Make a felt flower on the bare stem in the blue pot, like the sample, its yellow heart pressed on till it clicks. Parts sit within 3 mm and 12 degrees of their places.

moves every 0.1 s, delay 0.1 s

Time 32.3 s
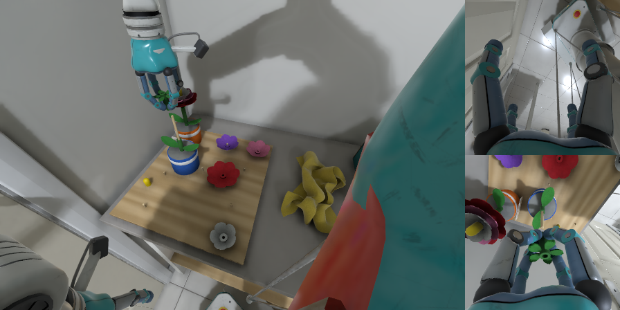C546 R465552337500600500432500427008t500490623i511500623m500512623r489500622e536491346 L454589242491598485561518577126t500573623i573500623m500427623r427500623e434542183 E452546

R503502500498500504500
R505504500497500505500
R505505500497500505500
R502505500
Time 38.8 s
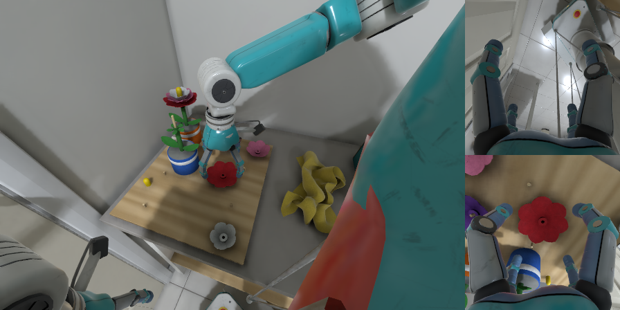C546 R494590327500600500432500427106t500441623i559500623m500560623r440500623e559509340 L454589242491598485561518577126t500573623i573500623m500427623r427500623e434542183 E452546

R502519500
R502521500500499500500
R501520499
R500515500
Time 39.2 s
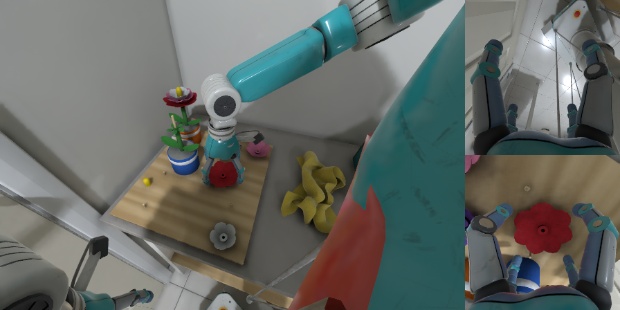C546 R495599327500600500433500426106t500441623i559500623m500560623r440500623e558513337 L454589242491598485561518577126t500573623i573500623m500427623r427500623e434542183 E452546

R500509500
R500503500
R501500499
hold
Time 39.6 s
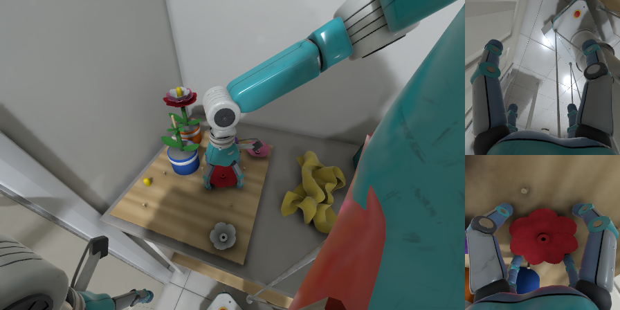C546 R495603327500600500433500426106t500441623i559500623m500560623r440500623e557514337 L454589242491598485561518577126t500573623i573500623m500427623r427500623e434542183 E452546

Rt500505500i496500500m500495500r504500500
Rt500512500i488500500m500488500r512500500
Rt500504500i495500501m500495501r505500501
Rt500499500i498500500m500498500r502500500
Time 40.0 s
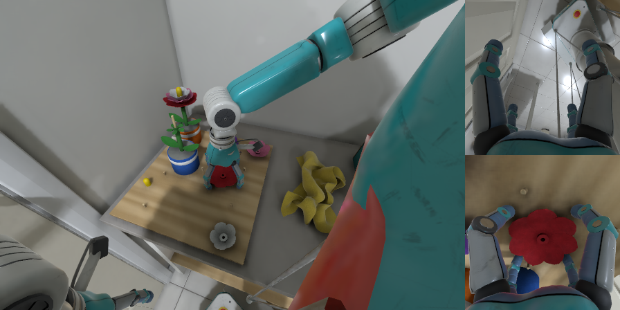C546 R495603327500600500433500426095t500446624i555500623m500555623r445500623e557514337 L454589242491598485561518577126t500573623i573500623m500427623r427500623e434542183 E452546

Rt500504500i496500500m500496500r504500500
Rt500503500i496500500m500496500r504500500
Ri496500500m500496500r504500500
Rt500499500
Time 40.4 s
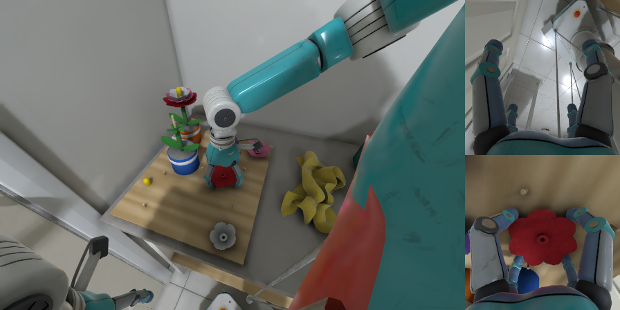C546 R495603327500600500433500426088t500448624i549500623m500550623r450500623e557514337 L454589242491598485561518577126t500573623i573500623m500427623r427500623e434542183 E452546

Rt500502500i495500500m500494500r505500500
Ri496500500m500495500
Rr504500500
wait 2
R500494500
R500486500
R500475500
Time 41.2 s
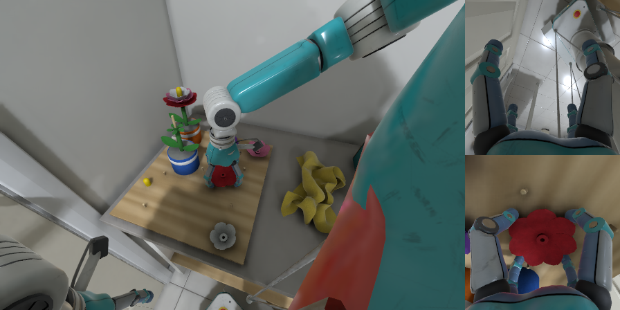C546 R495601327500600500433500426087t500449624i549500623m500549623r451500623e558513337 L454589242491598485561518577126t500573623i573500623m500427623r427500623e434542183 E452546

R500466500
R500457500i497499500r503499500
R501450499i497499500r503499500
R501448499500499500500i497499500r503499500
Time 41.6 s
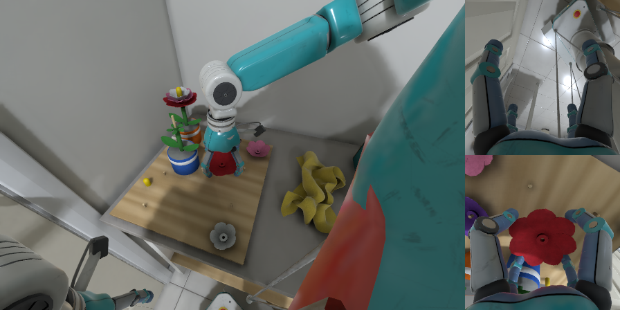C546 R495588327500600500433500426086t500449624i548500623m500549623r451500623e560507341 L454589242491598485561518577126t500573623i573500623m500427623r427500623e434542183 E452546

R500449499i497499500r503499500
R496450501i497499500r503499500
R492454504i497499500r503499500
R484462507i498499500r503499500
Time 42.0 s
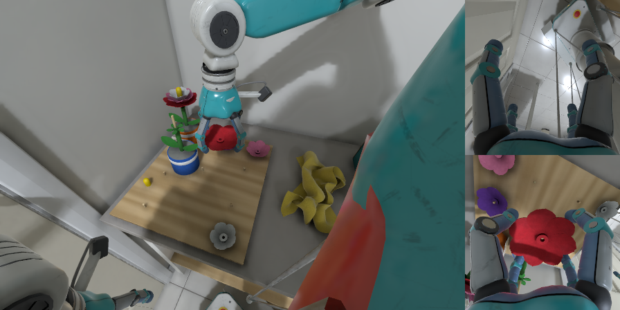C546 R494566327499600500434500425086t500449624i548500623m500549623r451500623e562496346 L454589242491598485561518577126t500573623i573500623m500427623r427500623e434542183 E452546

R476472509i498499500r503499500
R466482513i498499500r503499500
R458490517i498499500r503499500
R454495518i498499500m500497500r503499500
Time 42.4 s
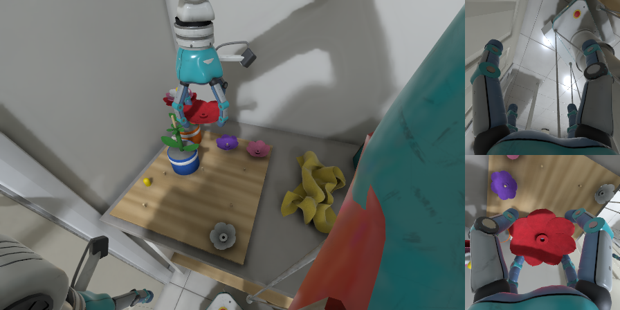C546 R483553331500600500434500425086t500449624i548500623m500549623r451500623e553491348 L454589242491598485561518577126t500573623i573500623m500427623r427500623e434542183 E452546

R455498518i498498500r503498500
R460500516t500502500i498498500r503498500
R467500513i498498500r503498500
R476499509i498498500m500498500r503498500
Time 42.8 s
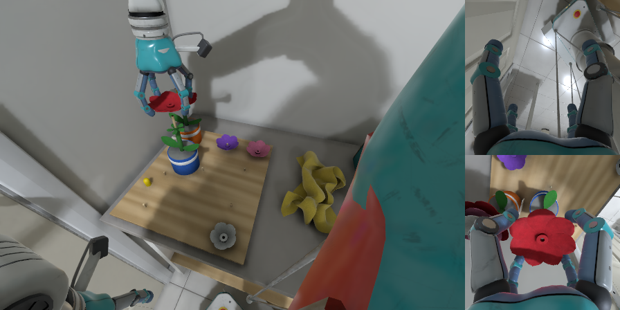C546 R464552339500600500434500425086t500449624i548500623m500548623r451500623e536492345 L454589242491598485561518577126t500573623i573500623m500427623r427500623e434542183 E452546

R486499505i498498500r503498500
R494499502t500502500i498498500r503498500
Ri498498500r503498500
Ri498498500r503498500
